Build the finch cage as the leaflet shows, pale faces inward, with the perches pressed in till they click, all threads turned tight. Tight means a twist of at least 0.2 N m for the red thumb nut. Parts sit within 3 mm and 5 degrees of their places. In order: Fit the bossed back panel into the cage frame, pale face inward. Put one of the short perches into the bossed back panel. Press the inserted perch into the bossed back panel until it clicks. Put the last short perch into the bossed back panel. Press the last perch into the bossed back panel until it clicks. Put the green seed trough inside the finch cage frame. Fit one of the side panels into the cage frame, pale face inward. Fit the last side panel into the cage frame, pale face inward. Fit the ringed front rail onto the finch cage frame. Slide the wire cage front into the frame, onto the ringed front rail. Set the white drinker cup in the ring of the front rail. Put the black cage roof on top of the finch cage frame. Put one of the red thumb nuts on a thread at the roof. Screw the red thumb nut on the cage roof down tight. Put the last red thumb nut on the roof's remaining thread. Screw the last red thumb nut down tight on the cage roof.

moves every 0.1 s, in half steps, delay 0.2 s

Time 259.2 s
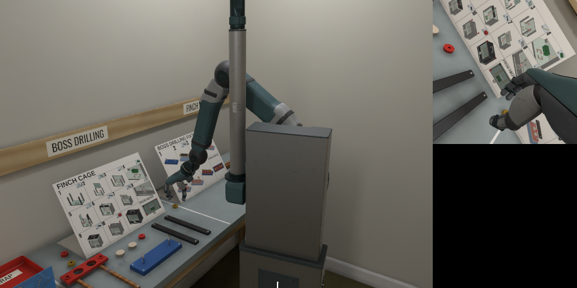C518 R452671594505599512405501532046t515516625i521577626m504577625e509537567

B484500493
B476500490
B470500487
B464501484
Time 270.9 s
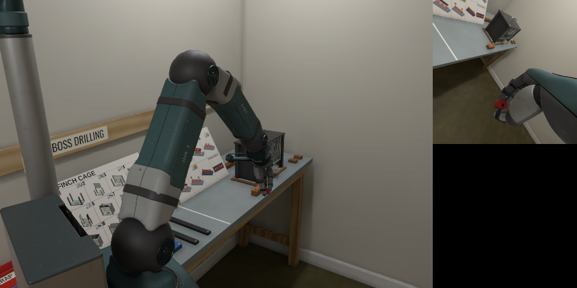C518 R537626516511599494537501593019t515530624i521564625m504564625e487520431

E352500
Rt502508498 E340500
E337500
E344500
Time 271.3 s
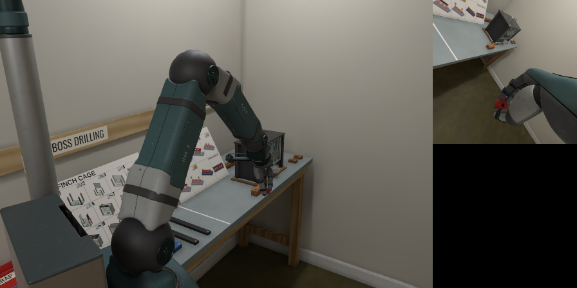C518 R537626516511599494537501593019t515530624i521564625m504564625e487520431

E359500
E383500
E412500
E446500
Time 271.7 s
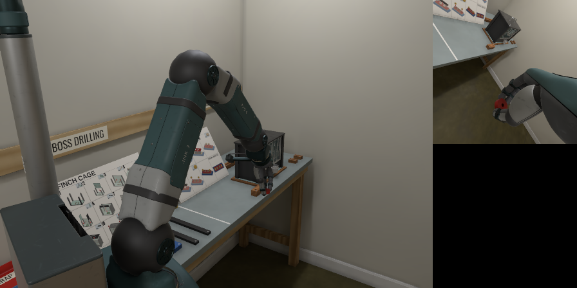C518 R537626516511599494537501593019t516530624i521564625m505564625e487520431

hold
hold
hold
hold
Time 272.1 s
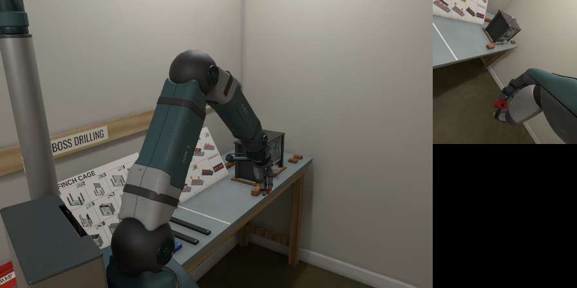C518 R537626516511599494537501593019t516530624i521564625m504564625e487520431

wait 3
B502500501
B506500502
B511500504
B516500506
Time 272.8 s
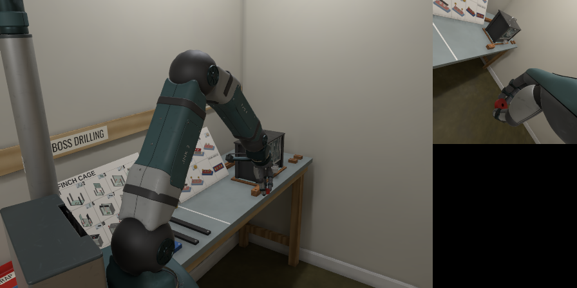C518 R537626517511599494537501593019t516530624i521564625m504564625e487520431

B520500508
B525500509
B530500510
B534500512
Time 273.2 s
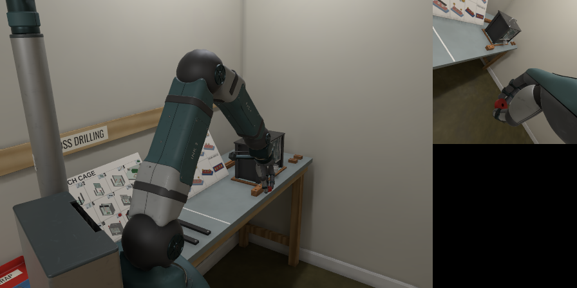C518 R540626522511599495535501594019t516530624i521564625m504564625e491520435

B538501514
B542501516
B547501516
B550501516
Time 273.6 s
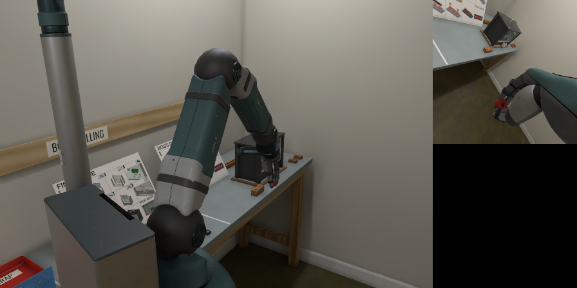C518 R546626535512599495531501595019t516530624i521564625m505564625e503520449

B553501518
B557501520
R498500500 B560501521
B563501523
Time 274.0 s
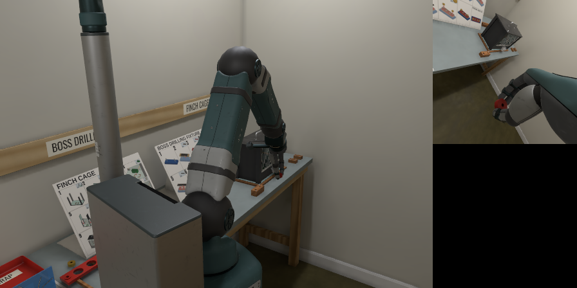C518 R554626551512599495527501596019t516530624i521564625m505564625e513520461

B566501524
B568502525
B570502525
B573502525
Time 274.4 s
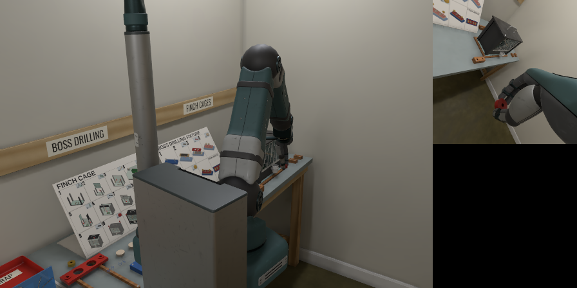C518 R563626574512599496521501598019t516530624i521564625m505564625e528520482

B574502524
B575502526
B575502526
B577502527
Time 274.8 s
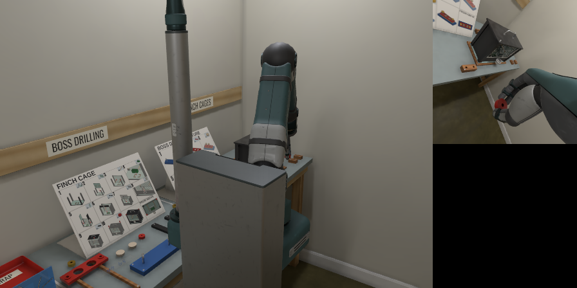C518 R572626602512599497513501599019t516530624i521564625m505564625e544520507

B577502527
B578502527
B577502527
Rt500507498 B576502527
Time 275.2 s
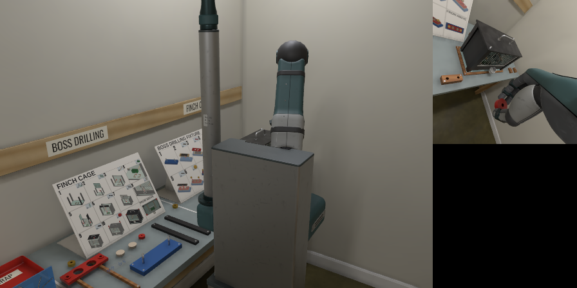C518 R578626632512599498505501600019t516530624i521564625m505564625e559520535

B576502527
B575502526
B574502525
B572502525
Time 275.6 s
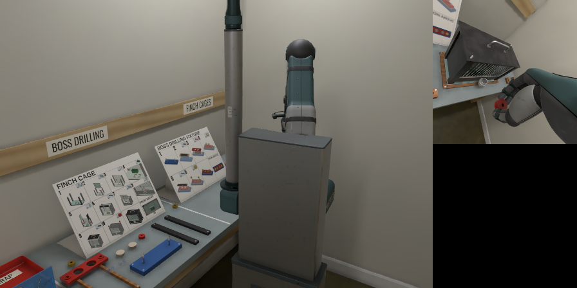C518 R583626662513599499497501600019t515530624i521564625m505564625e571520564

B569502524
B567502523
B565502522
B563501521
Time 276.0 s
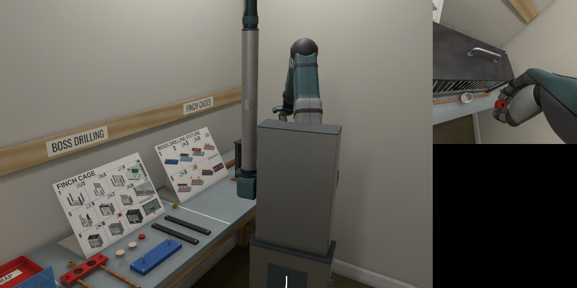C518 R585626691513599500489501599019t515530624i521564625m505564625e581520592

B559501520
B557501520
B553501520
R500500500 B550501517
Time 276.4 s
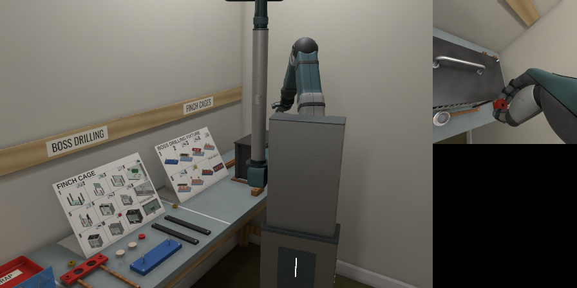C518 R585626716512599501483501599019t515530624i521564625m505564625e587520617

B546501516
B542501514
B537501513
B533501511
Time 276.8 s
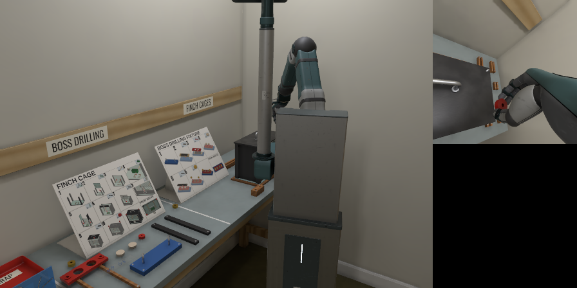C518 R584626737512599502478501597019t515530624i521564625m505564625e591520638

R501498498 B528501509
B524500507
B519500506
B515500506
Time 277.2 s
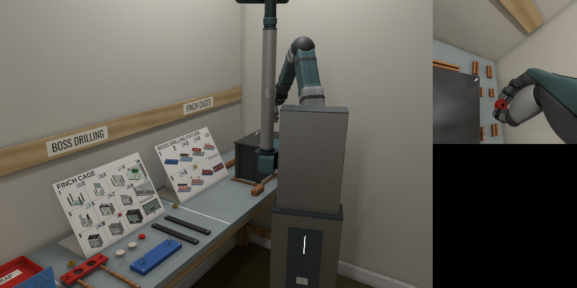C518 R582626750512599502474501597019t515530624i521564625m505564625e593520652

B510500505
B506500503
hold
hold
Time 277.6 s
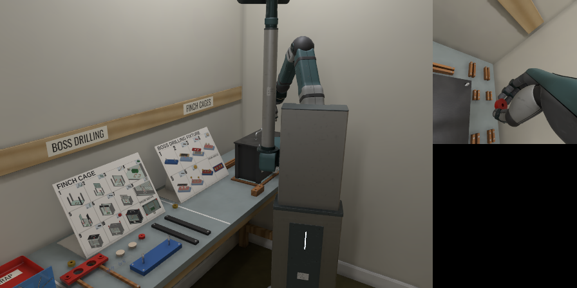C518 R582626756512599502473501596019t515530624i521564625m505564625e594520658

hold
R483508494500496500500 B500500500
R467516490500494500500
R458520487500492500500
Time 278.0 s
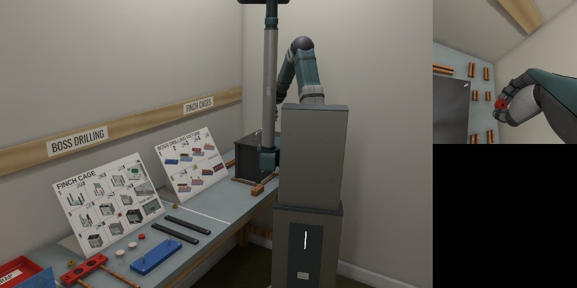C518 R582626757512599502473501596019t515530624i521564625m505564625e594520658

R456520486500492500500
R459518485500492500500
R466516488500492500500
R477510492
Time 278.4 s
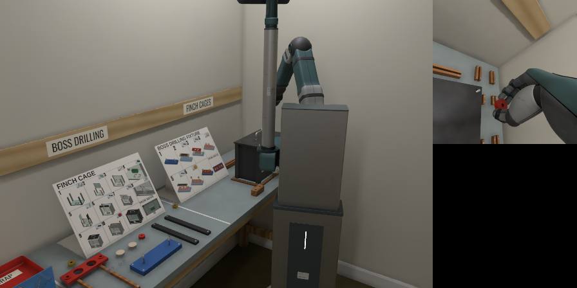C518 R574630754512599503467501595019t515530624i521564625m505564625e592521659

hold
hold
hold
R480504503500496500500
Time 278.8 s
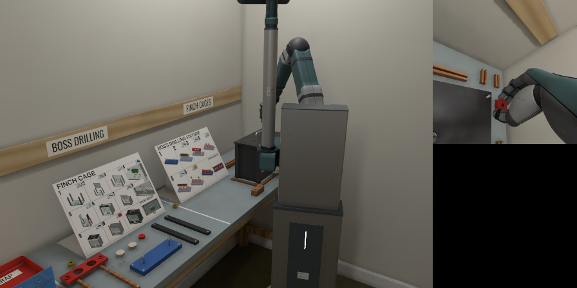C518 R569632753512599503464501593019t515530624i521564625m505564625e590521660

R463508508502494501500
R464516506502494501500
R475520504500496500500
R487518502
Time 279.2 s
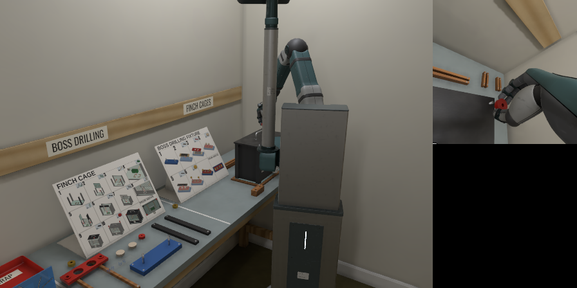C518 R564634754512599504461501592019t515530624i521564625m505564625e588523662

R496514501
R498512499
R501510498
R501510498500500500500t502509499i499493498
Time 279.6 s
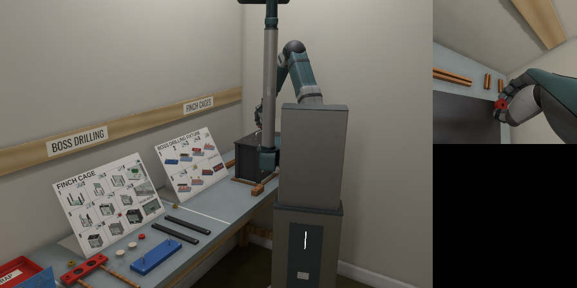C518 R562637754512599504460501592019t515529624i521563625m505564625e587525663

Rt502510498
Rt502511497i499492497m500497499
Rt501511497
R502504501
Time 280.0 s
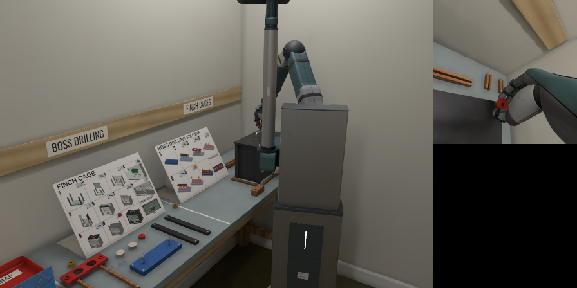C518 R562637754512599505460500592019t516530624i521563625m505564624e587525664

R504492499i500492498
R504478499
R503468499t500509498i500493498
R503468499498500499500t500507499i500495499m500498500
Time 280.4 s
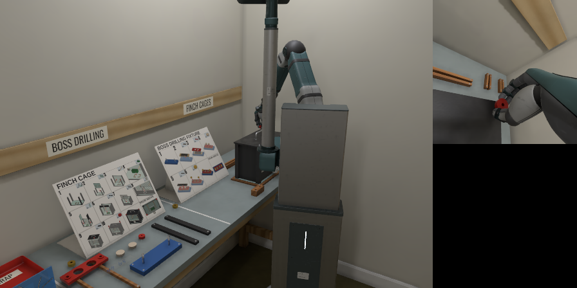C518 R562636754512599504460501592019t516530624i521563625m504564625e587525663

R502480501
hold
R500498500t500509498i499493498m500496499
hold
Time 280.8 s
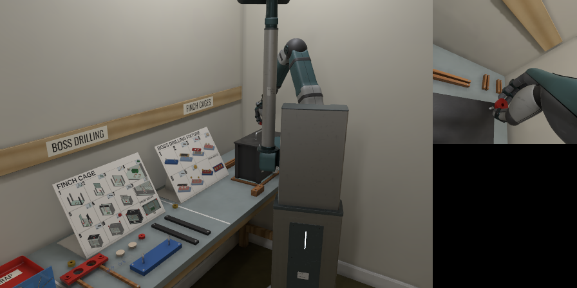C518 R563631754512599503460502592019t516530625i521563625m504564625e588522661

R500500500499502502500
R507502505497516509500
R512502507493530519500
R517502506492538523500
